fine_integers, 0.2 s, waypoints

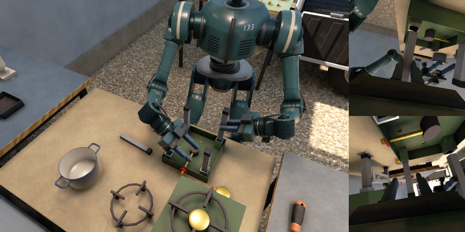R 559 -63 130, 21 79 -58, -97 25 -1, 48. L 427 35 152, -22 -86 -45, 97 -25 0, 19. Base. Camera 990 -11 803, -65 -17 -74, -24 97 -2
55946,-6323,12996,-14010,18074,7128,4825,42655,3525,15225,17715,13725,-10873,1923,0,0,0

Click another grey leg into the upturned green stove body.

55945,-6321,12991,-14010,18076,7128,4825,42658,3667,14025,17710,13729,-10873,0,10,6,1
